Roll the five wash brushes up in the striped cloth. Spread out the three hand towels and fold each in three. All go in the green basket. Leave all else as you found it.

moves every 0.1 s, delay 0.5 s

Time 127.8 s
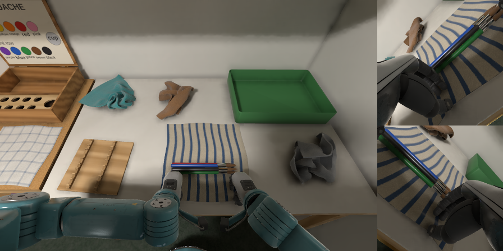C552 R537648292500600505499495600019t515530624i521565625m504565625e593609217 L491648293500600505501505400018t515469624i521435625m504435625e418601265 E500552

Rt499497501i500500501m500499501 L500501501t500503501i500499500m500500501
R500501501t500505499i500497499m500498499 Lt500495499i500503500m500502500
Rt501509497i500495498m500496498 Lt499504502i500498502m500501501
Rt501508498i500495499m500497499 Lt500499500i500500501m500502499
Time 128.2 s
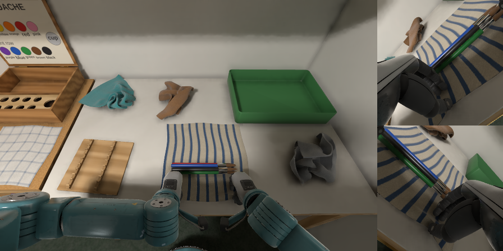C552 R537648292500600505499495600014t516534623i521563625m504564625e593609217 L491648293500600505501505400016t515468623i521437625m504436625e418601265 E500552

Rt500503499i500498500 Lt501492498i500505499m500504499
Lt501490497i500508497m500505498
Rt500501500
Rt500502500i500498500m500499500 L500500501
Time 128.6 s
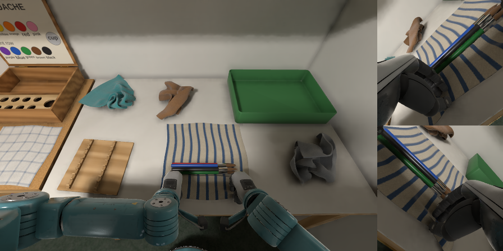C552 R537648293500600505499495600009t515536623i521560625m504561625e593609217 L491648293500600505501505400010t515464623i521439624m504438625e418601265 E500552

R500500501t500504499i500497499m500498500 Lt499508503i500497502m500499502
Rt501511496i499492497m500496499 L500500502t499507503i500496502m500497502
R500500501m500496499 Lt500499500i500501500m500501500
R500500501t501509497i499493498 Lt500502501i500499500m500500501
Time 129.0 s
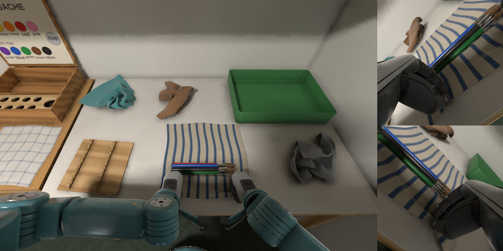C552 R537648293500600505499495600001t516542622i521557624m504558624e593609217 L491648293500600505501505400000t516458622i521444624m504442624e418601265 E500552

Rt501507498i500494498m500499500 Lt500504502i500500501
Rt502512495i500490496m500498499 Lt500504501i500498501m500499500
Rt502512495 Lt500495499i500504499m500502499
R500500501t501511496i499491497 L500501500t501488496i499509497m500505498
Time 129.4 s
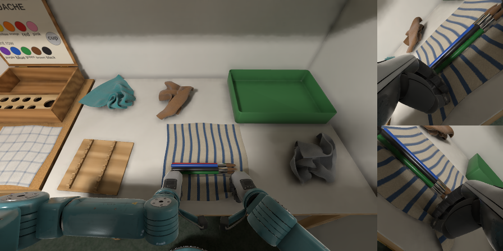C552 R537648293500600505499495600000t516543622i521556624m504556624e593609218 L491648294500600505501505400002t515460623i521443625m504443625e418601265 E500552

Rt501510496 Lt501487495
Rt502516493i499487495m501496499 L500500501t502484493i499510496m500506498
Rt503518492i500486494m501495498 Lt503482492i499513495m500505498
R500500501i500485494 L500500501t503483492i499513494
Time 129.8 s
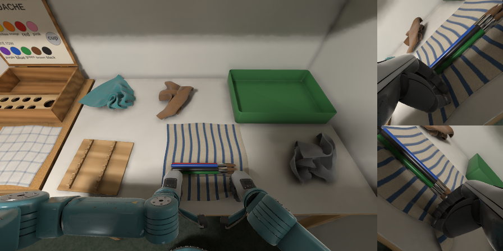C552 R537648293500600505499495600000t515544622i521556624m504554623e592609218 L491648294500600505501505400003t515461624i521442625m504443625e418601265 E500552

Lt500507503i501499501m500499502
Rt502518491 Lt501503503i501502501m500502502
Rm500495498
Rt502519491 Lt501498501i500505500m500505500
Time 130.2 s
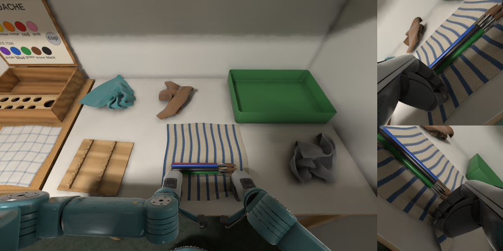C552 R537648293500600505499495600000t515544622i521556624m504553623e592609218 L491648294500600505501505400000t515454622i520446624m504448623e418601265 E500552

Lt501496500i500506499
Li500506498m500502499
Lt502488496i499510496m501505498
Ri497485494 Lt503479491i498516493m501508496
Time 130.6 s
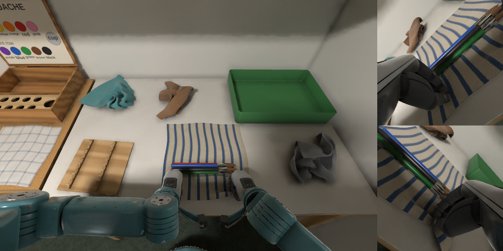C552 R537648294500600505499495600000t516544622i523555625m505553623e592609218 L491648294500600505501505400000t515457624i521446626m504449625e418601265 E500552

Lt503477490i498518492m501509495
L500500500t503483493i500513495m500504497
Rm500495498 L499498500t502494497i502507497m500499499
L500496500t501508500i501493501m500492501
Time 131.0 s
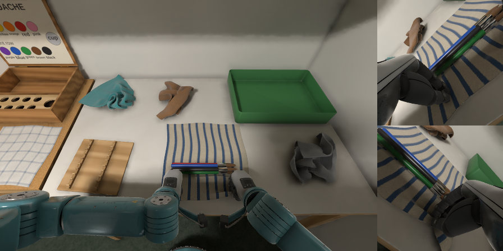C552 R537648294500600505499495600000t516544622i523555625m505553623e592609218 L491648294500600505501505400000t515457625i521448626m504451626e418601265 E500552

L500496499t501504500i500500499m500496500
Rt503520491i499485493 L500497498t500508500i500493500m500492500
L500499498t500503500i500499499m500497500
L500500498t500507500i500494500m500492500
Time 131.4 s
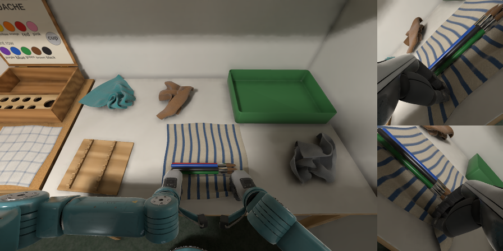C552 R537648294500600505499495600000t515544622i521555625m504552623e592609218 L491648294500600505501505400000t514455624i521448626m504453625e418601265 E500552

L500500498t500503500i500498500m500497500
L500500498t500508500i500493500m500492500
L500500498t500503500i500498500m500498500
L500500497t500507500i500493500m500493500
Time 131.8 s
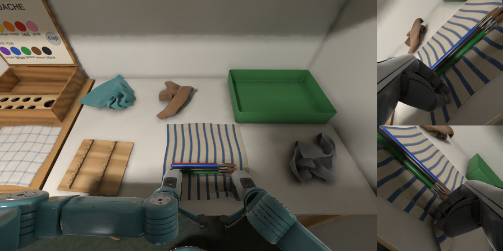C552 R537648294500600505499495600000t515544622i521555625m504552623e592609218 L491646293500600505501505400002t515461624i521444626m504445625e417601265 E500552

L501500497t500503500i500497500m500498500
L500500497t500507500i500493500m500493500
L500500498t500508500i500492500m500492500
L500502499
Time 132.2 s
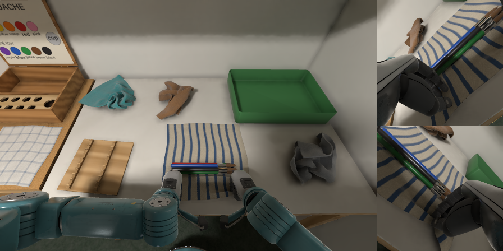C552 R537648294500600505499495600000t515544622i521555625m504552624e592609218 L491646293500600505501505400014t515468624i521439625m504438625e417601265 E500552

L500503500
L500503500i500499500
L500503500
L500503500
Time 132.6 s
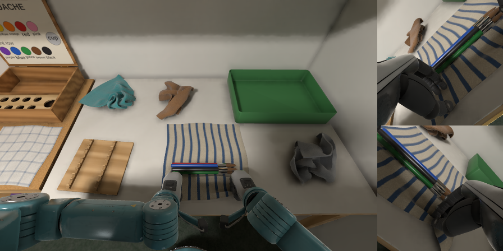C552 R537648294500600505499495600000t515544622i521555625m504552624e592609218 L491646291500600505501505400026t515474624i521433625m504433625e418602264 E500552

L500503500
hold
Lt501500500
Lt501500501
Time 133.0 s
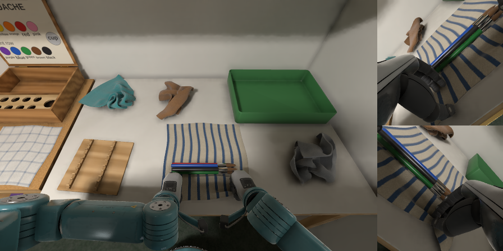C552 R537648294500600505499495600000t515544622i521555625m504552624e592609218 L491647291500600505501505400036t515479624i521427625m504427625e418602264 E500552

hold
Lt501499500i500502500m500502500
Lt501497500i500503500m500501500
Lt501491499i500506499m500503500
L500502502t502484497i500510498m501505499e501499503
Lt502483496i499509498m501505499e501498504
L500502502t502484496i499510498m500506499
L500500501t500495499i500504500
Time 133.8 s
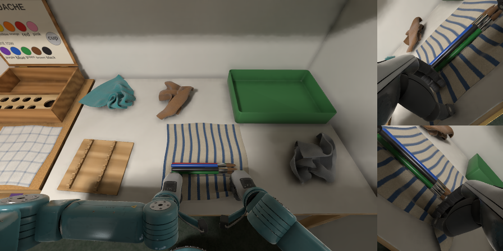C552 R537648294500600505499495600000t515544622i521555625m504552624e592609218 L491648291500600505501505400036t514478624i521427625m504427625e418602264 E500552

Lt499503501i500500501m500502500
L500500502t499504502i500499501m500502501
L500500502t500503502
hold
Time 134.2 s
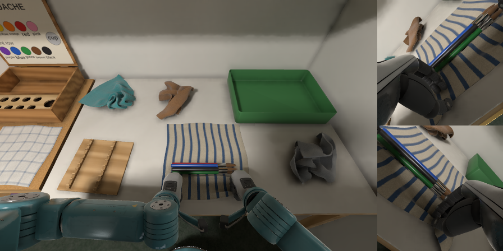C552 R537648294500600505499495600000t515544622i521555625m504552624e592609218 L491648292500600505501505400015t516465622i521437624m504432624e418601264 E500552

L500500501t500499500i500501500m500502500
Li500502500
L500501502t499506502i501497502m500500501
Lt499505502i501498501m500501500
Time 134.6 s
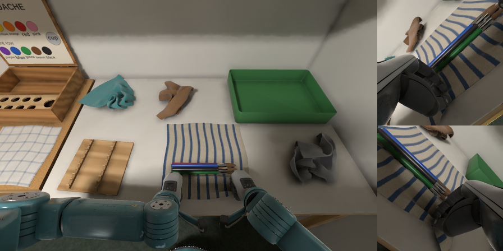C552 R537648294500600505499495600000t515544622i521555625m504552624e592609218 L491648292500600505501505400009t516462622i521441624m504436624e418601265 E500552

L499501501t500500501i500501500
L499501501t501491498i500507498m500504499
Lt501485495i499511496m500506498
L500501501t501489496i500507497
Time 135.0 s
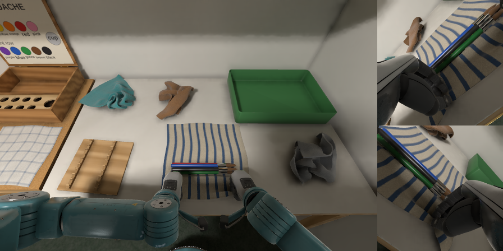C552 R537648294500600505499495600000t515544622i521555625m504552624e592609218 L491648293500600505501505400007t516463622i520442624m504438625e418601265 E500552

L500501501t501488495i499508497m500504498
L500500501t502487494i499510496m500504499
L500500501t502485493i499512495m500504499
L500500501t503487494i500512495
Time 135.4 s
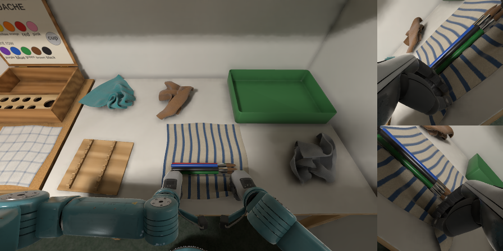C552 R537648294500600505499495600000t515544622i521555625m504552624e592609218 L491648293500600505501505400006t516462623i521442625m504440625e418601265 E500552

L500500502t503488495m500503499
hold
Lt503488495i498512495
Li498513495m501503499
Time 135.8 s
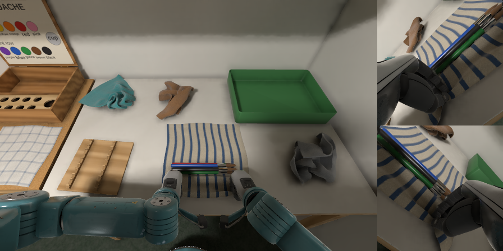C552 R537648294500600505499495600000t515544622i521555625m504552624e592609218 L491648294500600505501505400000t515454620i520446623m504446623e417601265 E500552

Lt503488495
hold
Lt503487494i498514494m500504499
hold
